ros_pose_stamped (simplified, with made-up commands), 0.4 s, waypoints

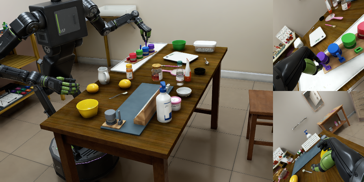R 379 -221 913, 41 88 -26, 91 -42 0, 66, tips 15 6 124, 21 87 125, 4 87 125, -12 87 122, -27 88 110. L 109 700 850, 4 0 -100, -100 -4 -4, 0, tips 15 -37 124, 16 -54 126, 7 -45 62, -11 -43 56, -22 -42 51. Base. Camera 1545 -991 1514, -61 65 -45, 75 65 -9
right_pose: {position: {x: 0.3792, y: -0.2206, z: 0.9130}, orientation: {x: -0.669, y: -0.425, z: -0.513, w: 0.328}}
right_gripper: {position: 0.0662}
right_thumb: {thumb_x: 0.0148, thumb_y: 0.0060, thumb_z: 0.1244}
right_index: {index_x: 0.0211, index_y: 0.0874, index_z: 0.1249}
right_middle: {middle_x: 0.0041, middle_y: 0.0871, middle_z: 0.1250}
right_ring: {ring_x: -0.0122, ring_y: 0.0875, ring_z: 0.1217}
right_little: {little_x: -0.0271, little_y: 0.0881, little_z: 0.1095}
left_pose: {position: {x: 0.1089, y: 0.6998, z: 0.8504}, orientation: {x: -0.722, y: 0.691, z: -0.017, w: 0.013}}
left_gripper: {position: 0.0000}
left_thumb: {thumb_x: 0.0153, thumb_y: -0.0367, thumb_z: 0.1241}
left_index: {index_x: 0.0161, index_y: -0.0543, index_z: 0.1260}
left_middle: {middle_x: 0.0065, middle_y: -0.0452, middle_z: 0.0622}
left_ring: {ring_x: -0.0105, ring_y: -0.0429, ring_z: 0.0559}
left_little: {little_x: -0.0219, little_y: -0.0420, little_z: 0.0506}
base: {forward: 0.0000, left: 0.0000, turn_left: 0.000}

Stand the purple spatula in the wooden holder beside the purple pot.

right_pose: {position: {x: 0.3790, y: -0.2206, z: 0.9130}, orientation: {x: -0.670, y: -0.425, z: -0.513, w: 0.329}}
right_gripper: {position: 0.0665}
right_thumb: {thumb_x: 0.0149, thumb_y: 0.0066, thumb_z: 0.1242}
right_middle: {middle_x: 0.0042, middle_y: 0.0878, middle_z: 0.1249}
right_ring: {ring_x: -0.0122, ring_y: 0.0876, ring_z: 0.1217}
right_little: {little_x: -0.0274, little_y: 0.0891, little_z: 0.1096}
left_pose: {position: {x: 0.1089, y: 0.6999, z: 0.8391}, orientation: {x: -0.722, y: 0.691, z: -0.017, w: 0.014}}
left_thumb: {thumb_x: 0.0180, thumb_y: -0.0514, thumb_z: 0.1191}
left_index: {index_x: 0.0182, index_y: -0.0399, index_z: 0.1207}
left_middle: {middle_x: 0.0065, middle_y: -0.0452, middle_z: 0.0621}
left_ring: {ring_x: -0.0099, ring_y: -0.0424, ring_z: 0.0557}
left_little: {little_x: -0.0215, little_y: -0.0420, little_z: 0.0505}
